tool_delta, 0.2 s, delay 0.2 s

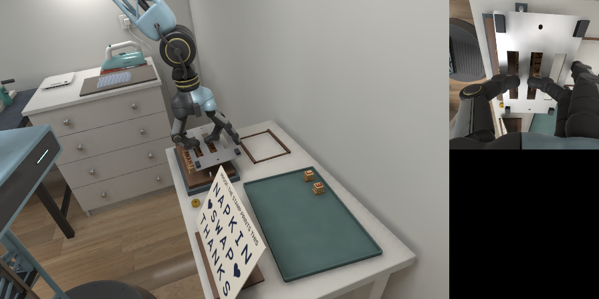R -114 429 663, 4 100 2, 95 -4 31, 12, tips 0 -20 159, 30 98 175, 0 16 161, -30 95 176. Base. Camera 502, -7 57 82, 99 12 0

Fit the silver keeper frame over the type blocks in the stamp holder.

R498463507500500500488t500514491i500500500m500476484r500499500 B500500500
